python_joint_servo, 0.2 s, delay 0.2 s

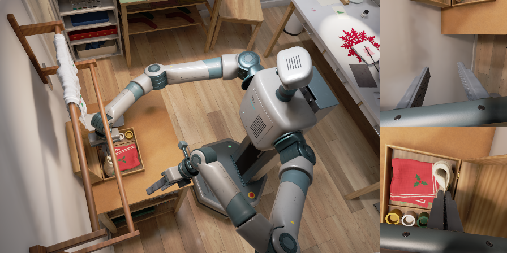R joints 77 18 -72 59 74 -88 -53, 790 -133 144, 9 10 -99, 100 1 9, 3. L joints 118 41 -100 121 -103 79 -1, 637 173 400, 58 -1 -81, -81 -13 -58, 59. Torso joints 708. Base. Camera 738 435 1448, -26 -40 -88, -93 34 13
right.servo_j([1.348, 0.316, -1.251, 1.030, 1.285, -1.533, -0.919])
right.gripper.move(0.003)
left.servo_j([2.057, 0.721, -1.746, 2.111, -1.799, 1.385, -0.018])
left.gripper.move(0.059)
torso.move(0.708)
base.move(0.000, 0.000, 0.000)

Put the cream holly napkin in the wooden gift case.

right.servo_j([1.305, 0.380, -1.279, 1.190, 1.269, -1.499, -0.823])
right.gripper.move(0.000)
left.servo_j([2.056, 0.720, -1.747, 2.111, -1.801, 1.385, -0.017])
